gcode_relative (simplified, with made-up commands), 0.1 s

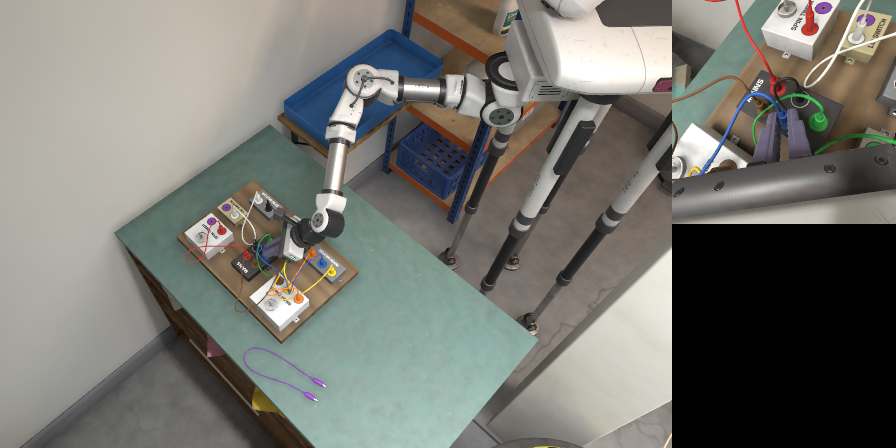R 855 261 78, 70 -9 -71, -13 -99 -1, 10. Base. Camera 741 1018 1385, -5 -54 -84, -100 5 2

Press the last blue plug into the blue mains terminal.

G91 G1 X0.1 Y0.1 Z-2.0 A0.0 B0.0 C0.0 S0.0
